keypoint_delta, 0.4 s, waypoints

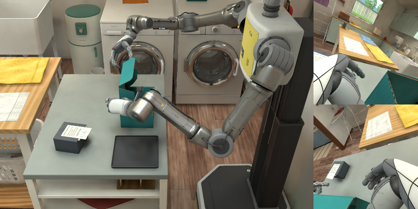R -166 863 1548, 23 49 -84, -92 39 -2, 59, tips 12 13 134, 24 88 136, 6 88 135, -11 89 131. L -168 923 1298, -1 47 88, 100 0 1, 60, tips 10 1 134, 16 -104 135, 7 -47 80, -11 -44 71. Base. Camera 1084, 0 59 81, 100 0 0

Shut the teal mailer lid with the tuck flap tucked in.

R469478487524472508554506509t500500500i500500500m500500500r500500500 L500500500496500500505500500t500499500i500500500m500500500r500500499 B500500500
